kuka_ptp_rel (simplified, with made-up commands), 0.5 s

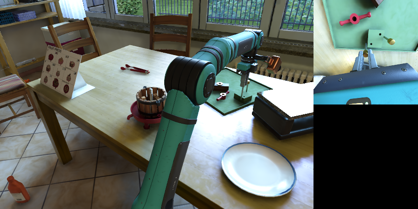R joints -19 25 73 0 82 99, 860 276 902, 0 0 -100, 98 17 0, 14. Camera -28 -317 1431, 44 72 -54, 83 -56 -6

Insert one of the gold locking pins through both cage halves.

PTP_REL {A1 -2.72, A2 -6.19, A3 3.21, A4 -0.03, A5 2.96, A6 2.73}
GRIP(7.2)
